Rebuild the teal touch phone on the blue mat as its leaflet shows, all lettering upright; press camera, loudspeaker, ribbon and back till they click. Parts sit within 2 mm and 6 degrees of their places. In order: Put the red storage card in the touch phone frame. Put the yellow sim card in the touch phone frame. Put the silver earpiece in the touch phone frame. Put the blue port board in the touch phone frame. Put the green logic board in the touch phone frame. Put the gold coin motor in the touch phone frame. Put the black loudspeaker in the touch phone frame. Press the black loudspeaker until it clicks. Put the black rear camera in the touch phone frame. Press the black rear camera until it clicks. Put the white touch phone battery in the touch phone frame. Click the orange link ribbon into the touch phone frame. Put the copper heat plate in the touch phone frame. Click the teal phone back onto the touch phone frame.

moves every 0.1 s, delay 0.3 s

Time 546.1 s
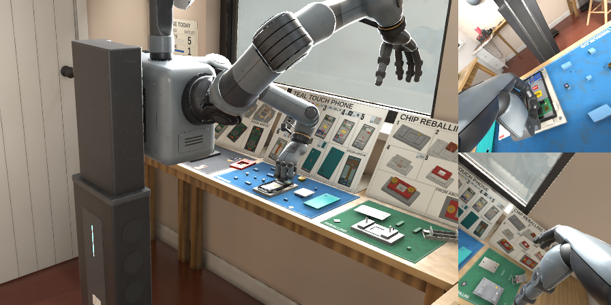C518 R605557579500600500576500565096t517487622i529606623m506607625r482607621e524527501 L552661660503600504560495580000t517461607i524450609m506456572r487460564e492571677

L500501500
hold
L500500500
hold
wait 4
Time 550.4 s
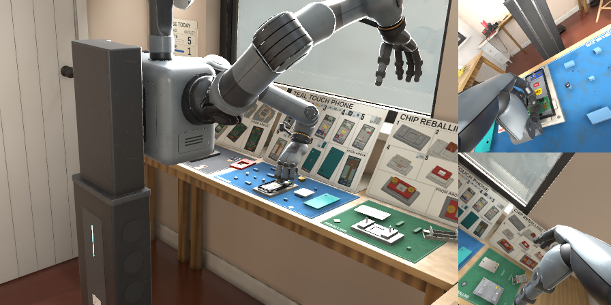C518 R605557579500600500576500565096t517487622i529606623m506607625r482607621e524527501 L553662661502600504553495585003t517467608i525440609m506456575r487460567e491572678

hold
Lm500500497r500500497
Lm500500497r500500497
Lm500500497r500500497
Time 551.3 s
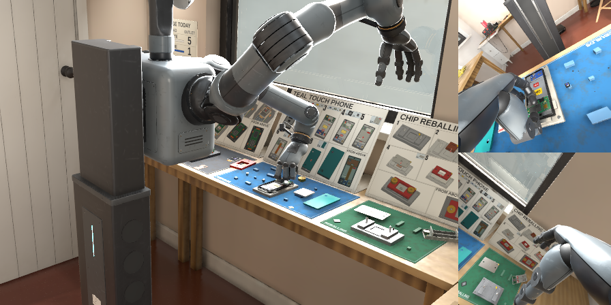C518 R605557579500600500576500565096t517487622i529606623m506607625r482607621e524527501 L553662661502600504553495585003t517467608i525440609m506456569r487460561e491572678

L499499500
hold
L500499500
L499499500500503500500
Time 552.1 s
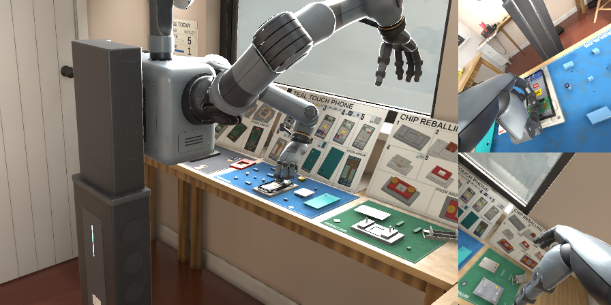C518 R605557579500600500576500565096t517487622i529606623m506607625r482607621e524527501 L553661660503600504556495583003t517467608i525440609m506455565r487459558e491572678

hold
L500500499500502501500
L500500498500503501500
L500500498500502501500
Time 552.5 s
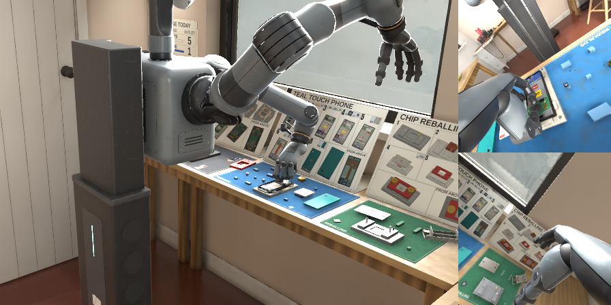C518 R605557579500600500576500565096t517487622i529606623m506607625r482607621e524527501 L552661660504600502560496580003t517467608i525440609m506455565r487459558e491572678

hold
hold
hold
L500500501501499500500
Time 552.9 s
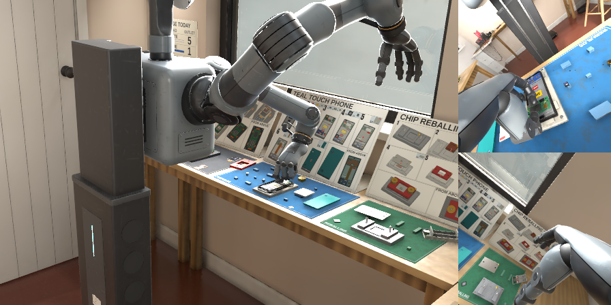C518 R606557579500600500576500565096t517487622i529606623m506607625r482607621e524527501 L552661659503600502562497578003t517467608i525440609m506455565r487459558e492573677

L500500502501498500500
L500499501
hold
hold
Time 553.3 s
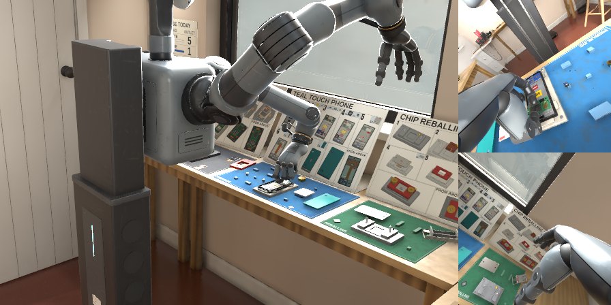C518 R605557579500600500576500565096t517487622i529606623m506607625r482607621e524527501 L552661660503600503562496579003t517467608i525440609m506455565r487459558e492573677

L500500500
hold
L500501500
hold
L500501500
hold
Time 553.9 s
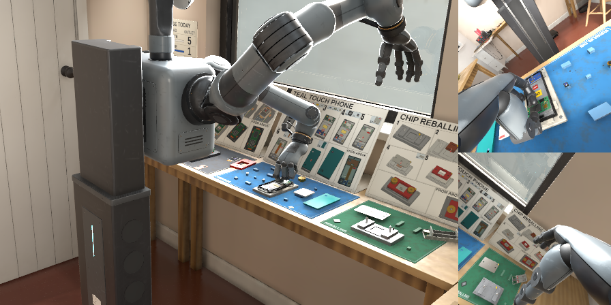C518 R605557579500600500576500565096t517487622i529606623m506607625r482607621e524527501 L553661660503600503561496579003t517467608i525440609m506455565r487459558e492573677

hold
L500501500
hold
L499501500
hold
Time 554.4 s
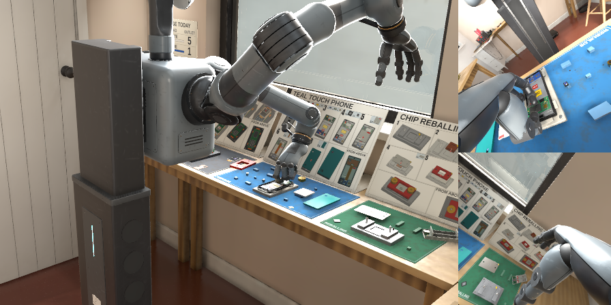C518 R605557579500600500576500565096t517487622i529606623m506607625r482607621e524527501 L553662660503600503561496579003t517467608i525440609m506455565r487459558e492573677

L500501500
hold
hold
hold
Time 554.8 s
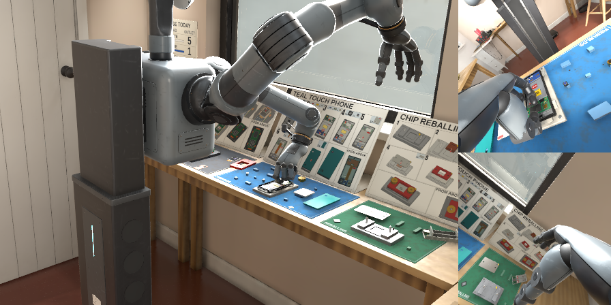C518 R605557579500600500576500565096t517487622i529606623m506607625r482607621e524527501 L552662660503600503561496579003t517467608i525440609m506455565r487459558e492573677

Lt501498499i500502499
Lt500499500i500501500
Lt500501500i500499500
Lt500502500i500498500
hold
Lt500502500
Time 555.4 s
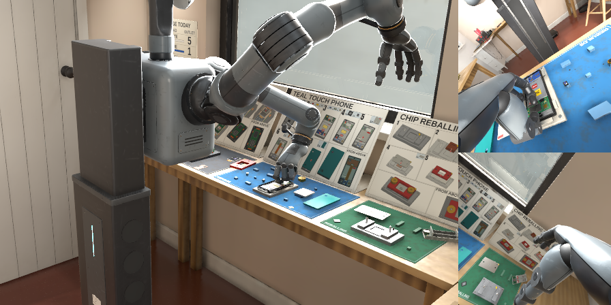C518 R605557579500600500576500565096t517487622i529606623m506607625r482607621e524527501 L553662660503600503561496579003t517467608i525440609m506455565r487459558e492574676

hold
Lt500502500
L500499500
L500497500t500502501
L502493500499500501500m500500501r500500501
L503490500m500501505r500501504
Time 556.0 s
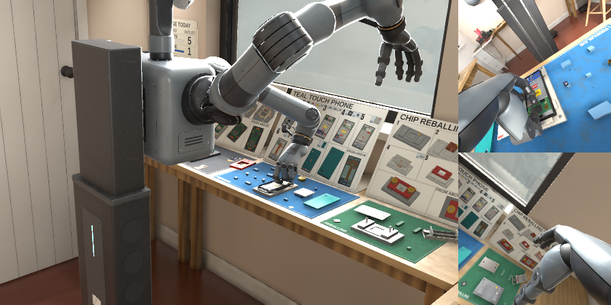C518 R605557579500600500576500565096t517487622i529606623m506607625r482607621e524527501 L553662660503600503561496579006t517468607i525438609m506455565r487459558e492574676

L504490499499500501500t500499500m500501507r500501506
L506490499499500501500m500501507r500501506
L506491499498500502500r500500504
L504494499m500500503
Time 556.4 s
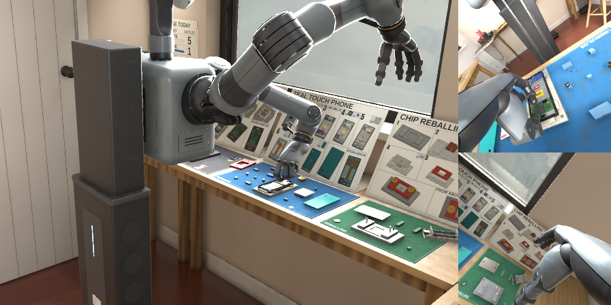C518 R605557579500600500576500565096t517487622i529606623m506607625r482607621e524527501 L553660660502600502561497579007t517470608i525438609m506455567r487459560e492573676

L502497499r500500501
Lr500500501
hold
hold
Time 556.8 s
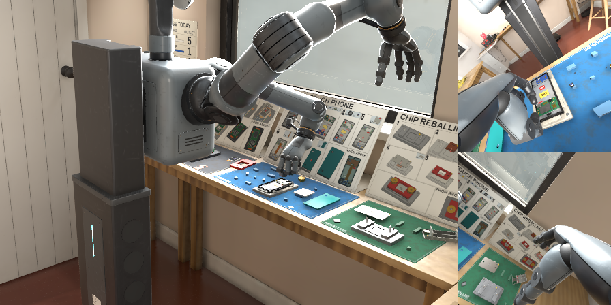C518 R606557579500600500576500565096t517487622i529606623m506607625r482607621e524527501 L555656659500600500561500579006t517469608i525438609m506456574r487460566e494574673

Le498505503
Le496512506
L500500500e495517506
Le492520506
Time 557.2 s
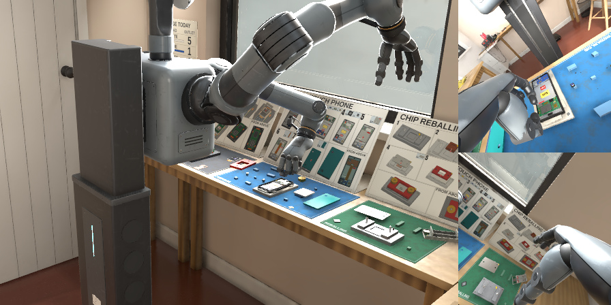C518 R605557579500600500576500565096t517487622i529606623m506607625r482607621e524527501 L556656659500600500561500579006t517469608i525438609m506456575r487460567e494574672

Le493521504
Le494520501
Le495520498
Le496520496
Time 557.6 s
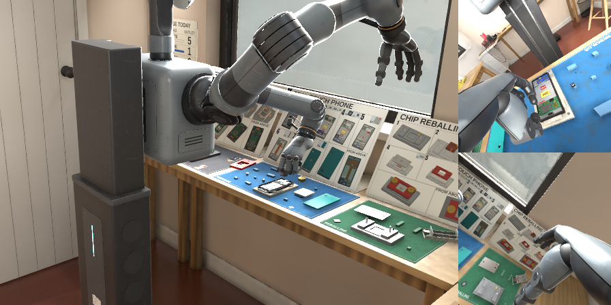C518 R605557579500600500576500565096t517487622i529606623m506607625r482607621e524527501 L556656659500600500561500579006t517469608i525438609m506456575r487460567e492580675

L498500501500495500500
L495500504500488500500
L492500508500479500500
L488501510500471500500
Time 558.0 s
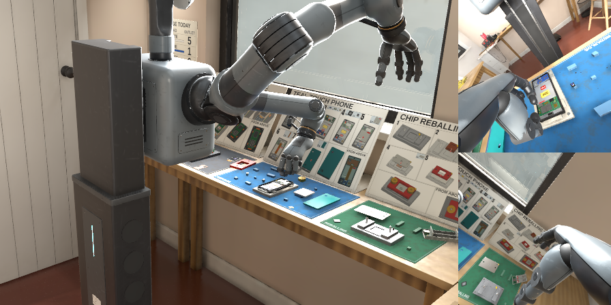C518 R605558579500600500576500565096t517487622i529606623m506607625r482607621e524527501 L556656659500600500560500580006t517469608i525438609m506456575r487460567e489589674

L486500512499466500500
L485500513499464500500
L486500512499464499500
L486500511499465499500
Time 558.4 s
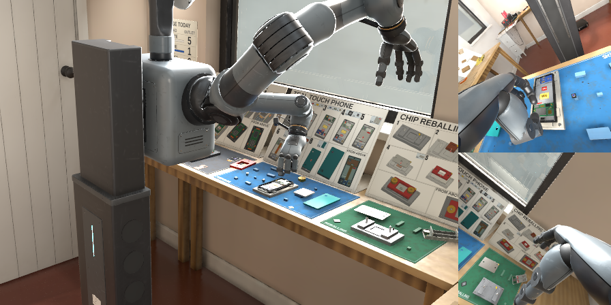C518 R606558579500600500576500565096t517487622i529606623m506607625r482607621e524527501 L552656662499600501529500596006t517469608i525438609m506456575r487460567e479594685

L486500512499465500500
L485501512499465500500
L485501511499464500500
L485501511500464500500
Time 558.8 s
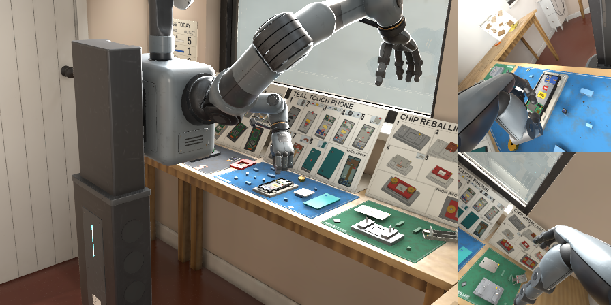C518 R605557579500600500576500565096t517487622i529606623m506607625r482607621e525527501 L546656668500600500476500597006t517469608i525438609m506456575r487460567e459600697

L485500511500465500500
L485500511499465500500
L485500511499465500500e464511495
L485501511500464500500
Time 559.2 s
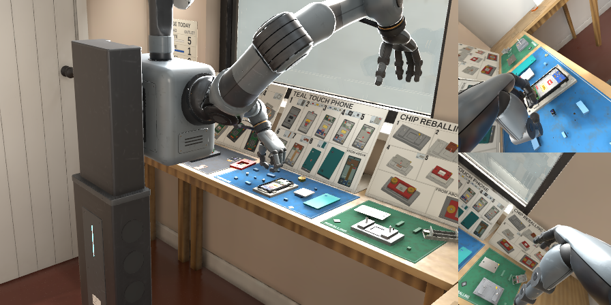C518 R605557579500600500576500565096t517487622i529606623m506607625r482607621e525527501 L539656672500600500429500571006t517469608i525438609m506456575r487460567e439603702

L485501511500464500500
L484501511500464500500
L484501511500464500500
L485501511500464500500
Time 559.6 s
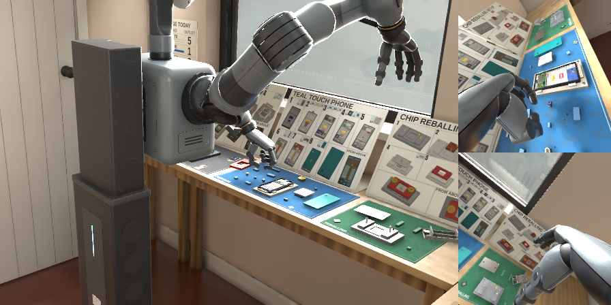C518 R605557579500600500576500565096t517487622i529606623m506607625r482607621e524527501 L532656677500600499403500525006t517469608i525438609m506456575r487460567e423607701

L485502510500464501500
L485501510501465501500
L485502510501466501500
L485502509500467501500
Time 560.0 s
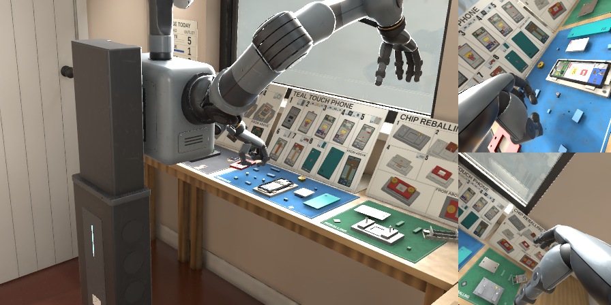C518 R605557579500600500576500565096t517487622i529606623m506607625r482607621e524527501 L526656681501600499404500472006t517469608i525438609m506456575r487460567e414615693

L488502507500473501500
L492502505500482501500
L496502502500491501500
hold
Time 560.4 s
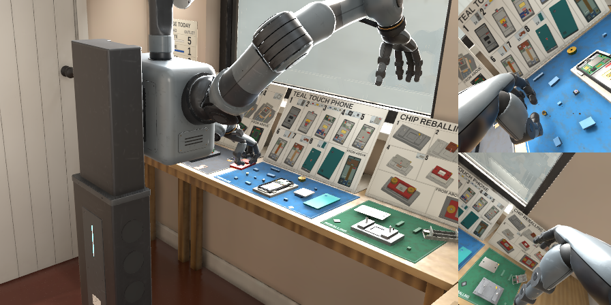C518 R605557579500600500576500565096t517487622i529606623m506607625r482607621e524527501 L519656685501600499429500430006t517469608i525438609m506456575r487460567e413623685

L500500500501499501500
L500500500
hold
hold
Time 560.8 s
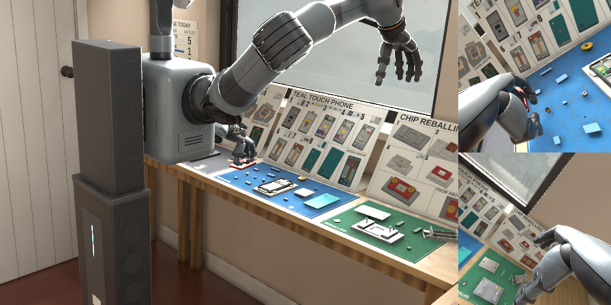C518 R605557579500600500576500565096t517487622i529606623m506607625r482607621e524527501 L518656686500600500438500422006t517469608i525438609m506456575r487460567e414626682

L502503500
L504506499
L505510499e504500501
L506513498
L505512499
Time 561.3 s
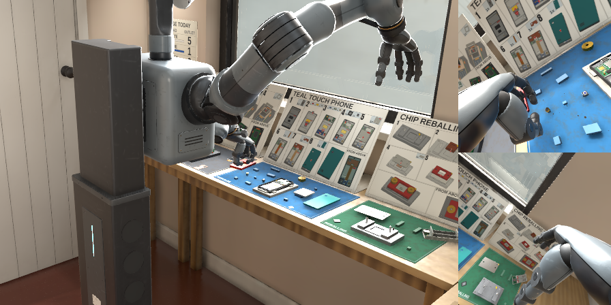C518 R605557579500600500576500565096t517487622i529606623m506607625r482607621e524527501 L518657686500600500438500422006t517469608i525438609m506456575r487460567e415626682

L503508499
L501504500
hold
hold
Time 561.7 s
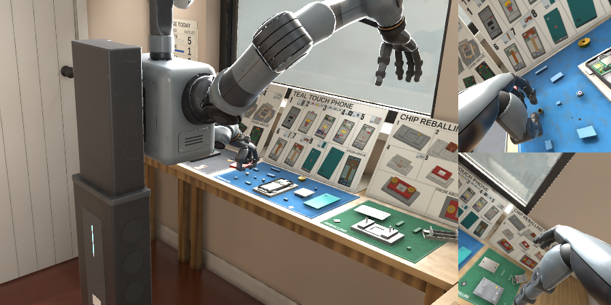C518 R605557579500600500576500565096t517487622i529606623m506607625r482607621e524527501 L520662686500600500438500422006t517469608i525438609m506456575r487460567e417627682

L500500500
L500501500
L500503500
L500504500
L500504500
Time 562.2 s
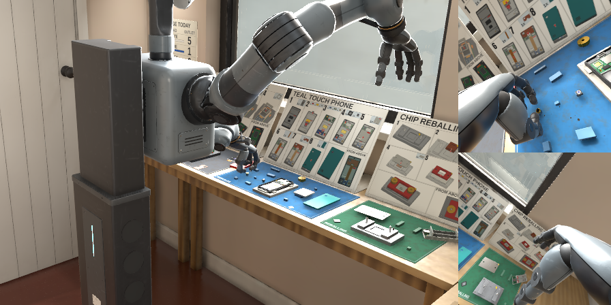C518 R605557579500600500576500565096t517487622i529606623m506607625r482607621e524527501 L520663686500600500438500422006t517469608i525438609m506456575r487460567e417627682

hold
L500501500
L500501500
hold
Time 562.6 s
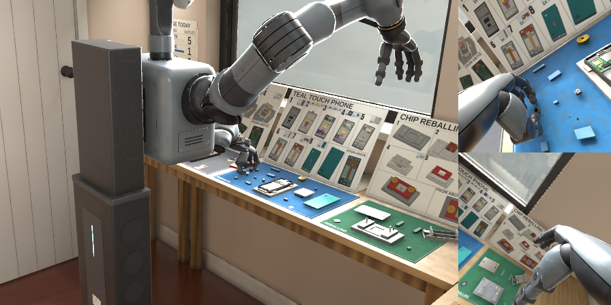C518 R605557579500600500576500565096t517487622i529606623m506607625r482607621e524527501 L521664686500600500438500422006t517469608i525438609m506456575r487460567e417627681

hold
Lt500499500i500501500
L500499500t500495500i499505500
hold
L500499500i499505500
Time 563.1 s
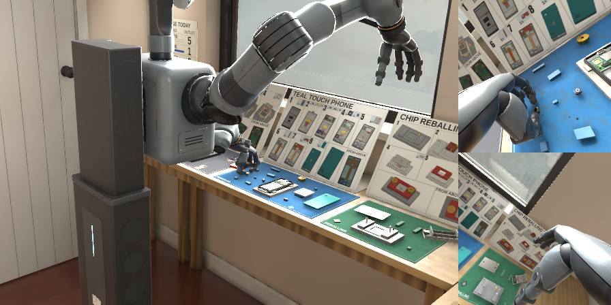C518 R605557579500600500576500565096t517487622i529606623m506607625r482607621e524527501 L521665686500600500438500422006t517469608i525438609m506456575r487460567e417627681

Lt500497500i499505500
Lt500497500i499505500
Lt500501499i500501499
Lt501499498i500503498m500500499r500500499
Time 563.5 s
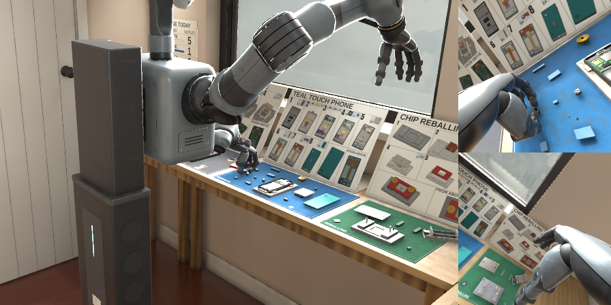C518 R605557579500600500576500565096t517487622i529606623m506607625r482607621e524527501 L521665686500600500438500422000t517465608i525444609m506456575r487460567e417627681

Lt501498497i500503497m500500497r500500497
Lt501496498i500503498
Lm500500497r500500497
L500498500m500500497r500500497
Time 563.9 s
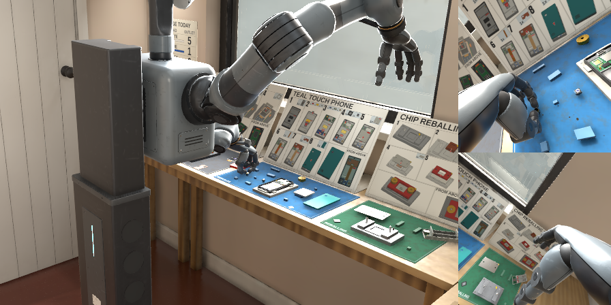C518 R605557579500600500576500565096t517487622i529606623m506607625r482607621e524527501 L521664686500600500438500422000t517465608i525445609m506456574r487460566e417627681

L500496500m500500497
L500494500m500500497r500499498
L500492500
L500489500
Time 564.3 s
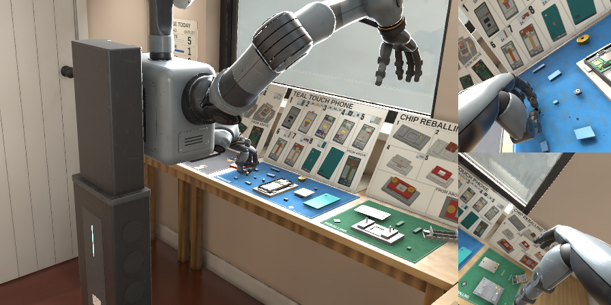C518 R605557579500600500576500565096t517487622i529606623m506607625r482607621e524527501 L521664686500600500438500422000t517465607i525445609m506456570r487460562e417627681

L500486500
L499487500
L499489500
L500493500
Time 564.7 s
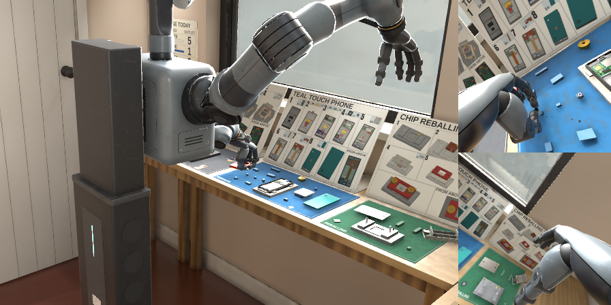C518 R605557579500600500576500565096t517487622i529606623m506607625r482607621e524527501 L521660686500600500438500422000t517465607i525445609m506456568r487459561e417627682

hold
hold
hold
L504500490499500501500
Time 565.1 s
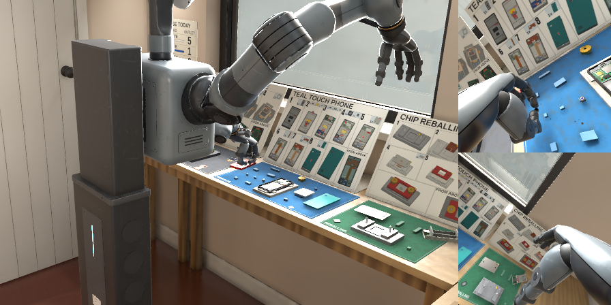C518 R605557579500600500576500565096t517487622i529606623m506607625r482607621e524527501 L521656686500600500438500422000t517465607i525445609m506456568r487459561e418627682

L510500479498500501500e517504497
L517500465498500502500
L522499453497501503500
L523498447497501503500
L521500447497500503500
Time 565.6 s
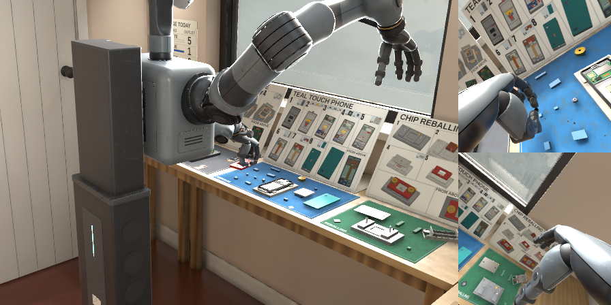C518 R605557579500600500576500565096t517487622i529606623m506607625r482607621e524527501 L523656681499600499438498422000t517465607i525445609m506456568r487459561e422628682

L519503450496500502500e534505479
L517506454496501502500e529503481
L512507466
L507506478499500501500
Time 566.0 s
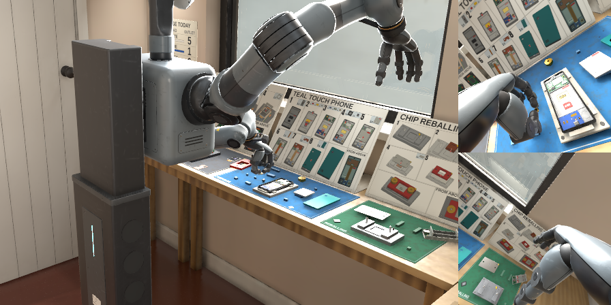C518 R606557579500600500576500565096t517487622i529606623m506607625r482607621e524527501 L532656660495600494438492422000t517465607i525445609m506456568r487459561e438632674

L502503490
L500501497
hold
hold
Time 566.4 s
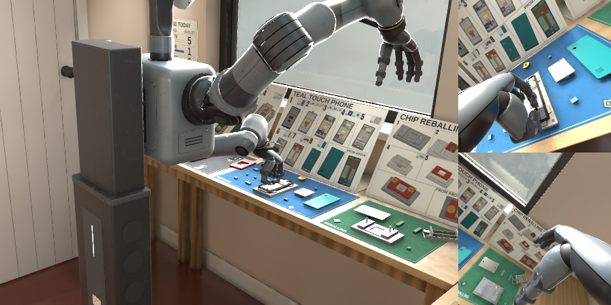C518 R606558579500600500576500565096t517487622i529606623m506607625r482607621e524527501 L538659645492599491438488423000t517465607i525445609m506456568r487459561e448633667

hold
L499502500500501500500t501498500i500503499
L499504500
L499505501500501501500i500502499m500500501r500500501
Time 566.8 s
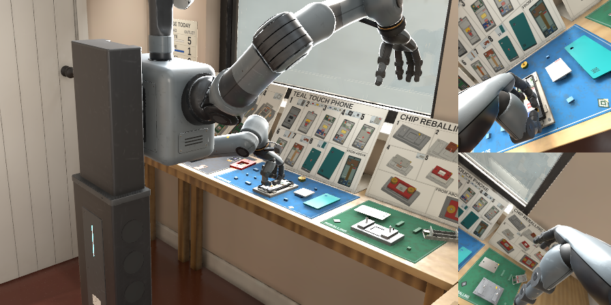C518 R605557579500600500576500565096t517487622i529606623m506607625r482607621e524527501 L538659644492599491438488423000t517465607i525445609m506456568r487459561e448633666

L499504501m500500502
L499503501r500500502
L499503500t500498499m500500502
L500503500
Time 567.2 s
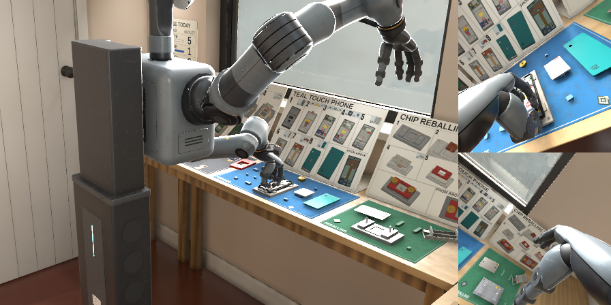C518 R605557579500600500576500565096t517487622i529606623m506607625r482607621e524527501 L538661644491599491437487423000t517466608i525446609m506456568r487459561e448633666

L500502500
L500500500m500500501r500500501
Li500501500
hold
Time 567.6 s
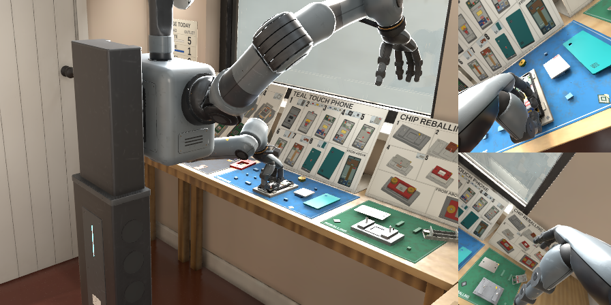C518 R605557579500600500576500565096t517487622i529606623m506607625r482607621e524527501 L538662644491599491437487423000t517466608i525446609m506456570r487459563e447634666

hold
hold
hold
L501500501500502500500
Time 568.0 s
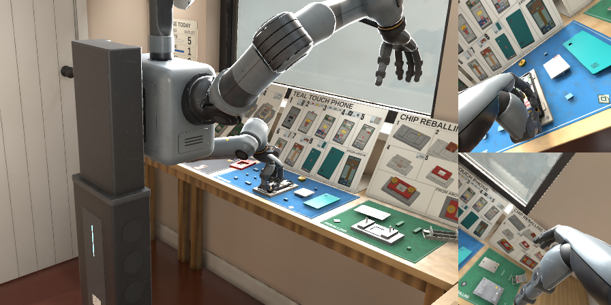C518 R605557579500600500576500565096t517487622i529606623m506607625r482607621e524527501 L538662644491599491437487423000t517466608i525446609m506456571r487459563e447634666

L502499502500504500500
hold
hold
hold
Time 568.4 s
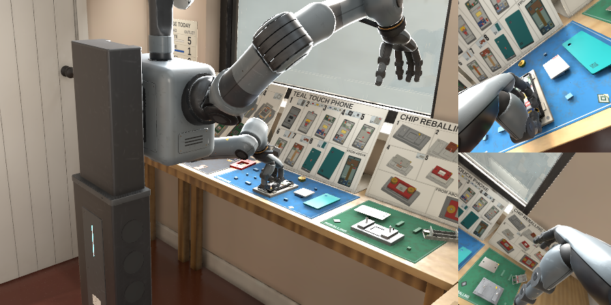C518 R605557579500600500576500565096t517487622i529606623m506607625r482607621e524527501 L538662644491599491435487425000t517466608i525446609m506456571r487459563e447633667

hold
L500500499
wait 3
L499500500
hold
